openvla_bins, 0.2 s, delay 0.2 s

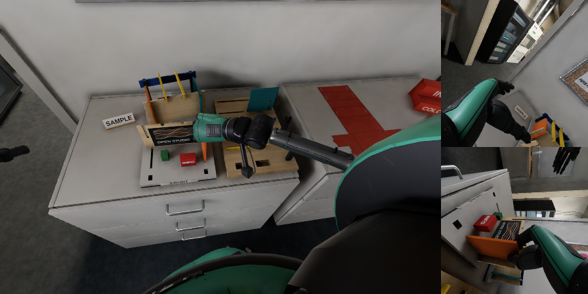R -54 -50 604, -20 -19 96, -98 6 -19, 1, tips 16 39 125, 25 54 126, 7 55 125, -10 42 56, -22 42 51. L -395 -6 343, 33 -53 78, 94 23 -24, 96, tips 15 12 123, 21 -106 124, 4 -106 125, -13 -107 122, -28 -104 102. Base. Head -26 50. Camera 1318, 4 -58 -81

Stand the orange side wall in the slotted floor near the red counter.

128 128 130 124 130 129 0 128 128 128 128 128 128 128 128 128 128 128 128 128 128 128 128 128 128 128 128 128 255 128 128 128 128 128 128 128 128 128 128 128 128 128 128 128 128 128 128 128 128
